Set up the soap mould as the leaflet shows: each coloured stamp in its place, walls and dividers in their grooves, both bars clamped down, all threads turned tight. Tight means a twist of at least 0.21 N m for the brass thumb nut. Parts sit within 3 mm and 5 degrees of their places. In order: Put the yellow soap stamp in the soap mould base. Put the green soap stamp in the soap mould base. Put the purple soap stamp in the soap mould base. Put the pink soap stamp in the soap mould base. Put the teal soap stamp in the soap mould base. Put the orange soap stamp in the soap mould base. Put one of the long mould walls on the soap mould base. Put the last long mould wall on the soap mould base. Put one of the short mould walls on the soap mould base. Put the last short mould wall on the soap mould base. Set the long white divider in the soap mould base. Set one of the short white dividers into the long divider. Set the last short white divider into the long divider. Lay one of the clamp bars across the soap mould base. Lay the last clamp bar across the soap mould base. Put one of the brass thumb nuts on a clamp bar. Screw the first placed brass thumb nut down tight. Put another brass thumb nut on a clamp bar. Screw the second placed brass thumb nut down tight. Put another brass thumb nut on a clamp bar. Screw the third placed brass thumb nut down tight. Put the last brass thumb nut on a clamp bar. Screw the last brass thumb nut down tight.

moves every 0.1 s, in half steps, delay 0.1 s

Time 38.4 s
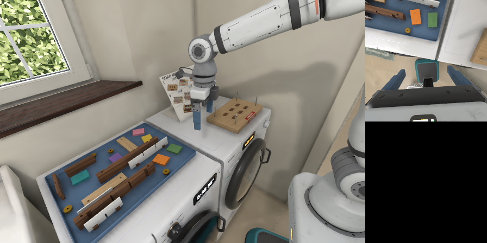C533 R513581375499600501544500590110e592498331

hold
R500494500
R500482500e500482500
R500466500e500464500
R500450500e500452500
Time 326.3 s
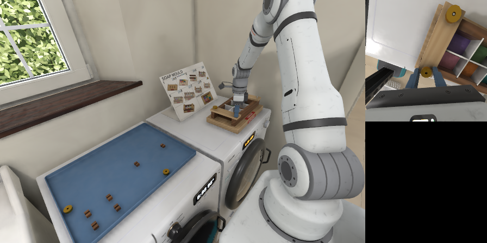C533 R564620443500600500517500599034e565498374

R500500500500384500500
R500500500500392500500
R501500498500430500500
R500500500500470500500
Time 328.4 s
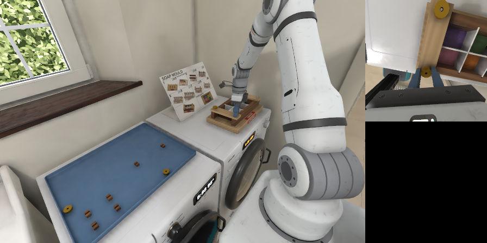C533 R564620443500600500552500585026e565498374

R500498497498616499500
R500498497498616499500
R500498497498616499500
R500498497498616499500
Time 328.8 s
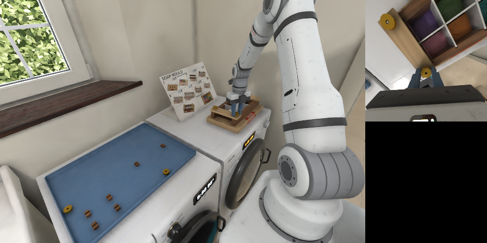C533 R565620443500600500598500521026e565498374

R500498497500616497500
R498498496500614497500
R497498497498614499500
R497498497500616500500
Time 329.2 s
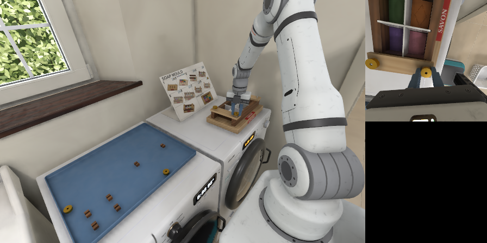C533 R565620443500600501583500444026e565498374

R497498497500616500500
R497498497498616499500
R497498497498614499500
R497498497500614500500
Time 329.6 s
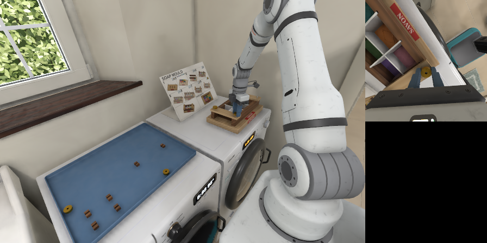C533 R565620443500600500517500402026e565498374

R496498499500616500500
R497498500500616500500
R497498500500616500500
R497498500500616500500
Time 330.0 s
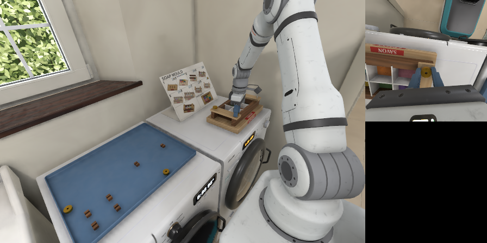C533 R565620443500600500441500419026e565498374

R497498500498608499500
R497498500498570499500
hold
hold
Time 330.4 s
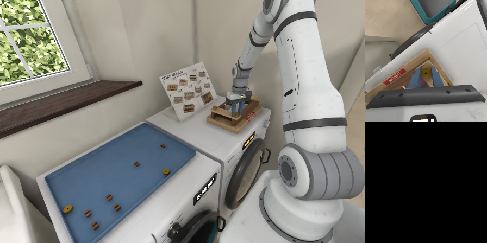C533 R565620443500600499403500476026e565499374

R499498502500500500500
hold
R499498502500500500510
R499498502500500500508
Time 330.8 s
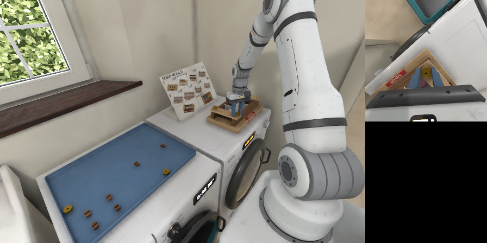C533 R565620443500600499402500478026e565499374

hold
R498498499500498500500
R498500499500474500500
R500500500502432501500
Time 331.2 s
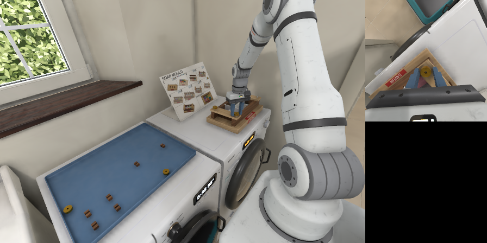C533 R564619443500600500403500477034e565498374

R500500500502398501500
R501500498500386500500
R500498500500386500500
R500500500499386502500
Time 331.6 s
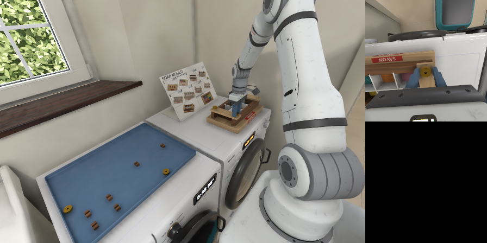C533 R564620443501600500439500421034e564498374

R500500500500384503500
R500500500500384503500
R500498500500384500500
R500498500500386500500
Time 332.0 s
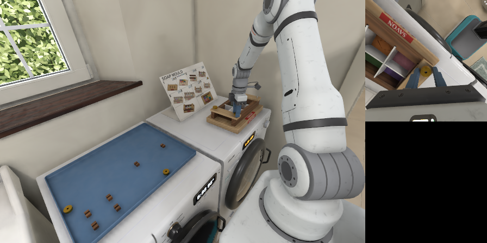C533 R564619443500600500515500401034e565498374

R500500500500386500500
R500500500499384502500
R500500500499384502500
R500500500500384503500
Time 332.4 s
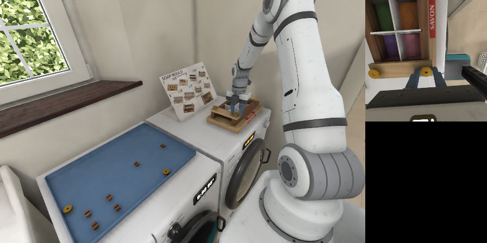C533 R564619443500600500582500443034e564498374

R501500498502386501500
R501500498502386501500
R500498500500384500500
R500500500500384500500
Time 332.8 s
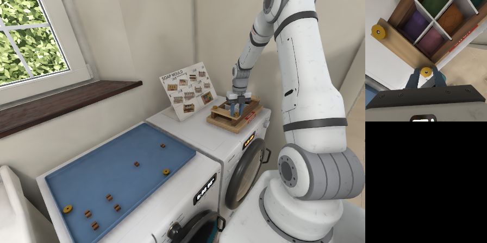C533 R564619443500600500598500519034e565498374

R500500500500384500500
R500500500499386502500
R500498500499386502500
R500500500502384501500
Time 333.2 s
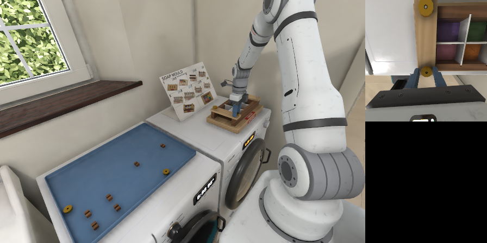C533 R564619443500600500555500584034e565498374

R500500500502384501500
R500500500500384500500
R500500500500386500500
R500500500500384500500
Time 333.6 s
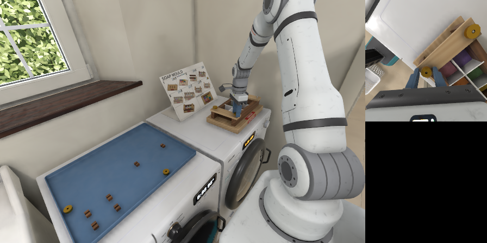C533 R564619443500600500477500597034e565498374

R500498500502408501500
R500498500500452500500
hold
R500500500
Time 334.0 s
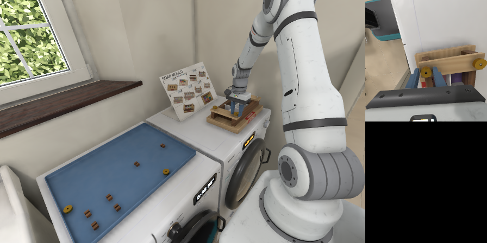C533 R564619443500600500432500573034e564498374

R500500500500500500466
hold
hold
hold
hold
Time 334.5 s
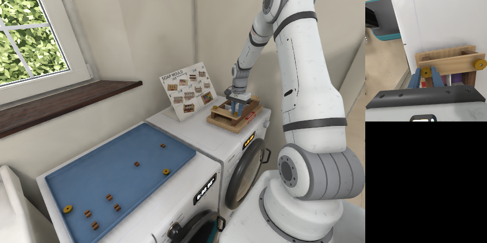C533 R564619443501600500432501573027e564498374

hold
R500500500500524500500
R500500500500568500500
R500500500500602500500
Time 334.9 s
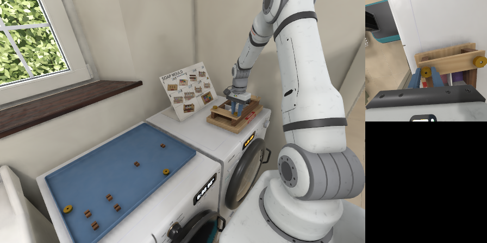C533 R564619443500600500440500580026e564498374

R500500500500614500500
R500500500500614500500
R500500500500614500500
R501500498500616497500
